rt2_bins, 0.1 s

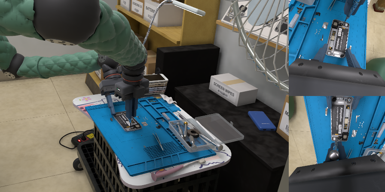R 755 -4 68, 1 0 -100, 82 57 1, 10. L 729 104 24, 22 -64 -74, -94 -34 0, 57. Base. Camera 645 -1005 618, 14 89 -43, 99 -12 6

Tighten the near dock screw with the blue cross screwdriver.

0 128 128 128 128 128 96 254 128 128 128 128 128 128 124 128 128 128
